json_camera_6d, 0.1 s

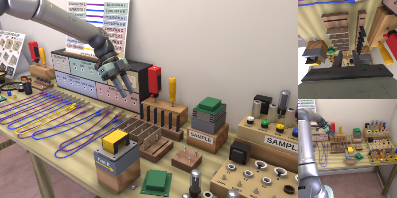R -79 -24 935, 48 88 2, 61 -35 72, 30. Camera 539, -3 -91 -41
{"arm": {"position": [-0.079, -0.024, 0.935], "rotation": [-0.634, 0.331, 0.699, 0.607, -0.346, 0.715], "gripper": 0.030}}

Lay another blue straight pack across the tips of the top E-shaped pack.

{"arm": {"position": [-0.082, -0.026, 0.970], "rotation": [-0.554, 0.458, 0.695, 0.607, -0.350, 0.714], "gripper": 0.030}}
